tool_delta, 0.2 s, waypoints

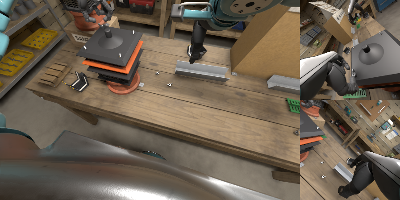R 133 240 304, 1 100 2, 19 -2 98, 44, tips 15 5 123, 15 85 120, 6 44 74. L -193 253 479, 0 100 0, -99 0 -17, 15, tips 17 -26 107, 17 -67 107, 6 -44 71. Base. Camera 512, 0 88 47, 100 0 0

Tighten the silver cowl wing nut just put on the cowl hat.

R446491520501500494487t501510484i501490487m500499501 L500499479500500500501t500500499i500499500m500500503 B500500500
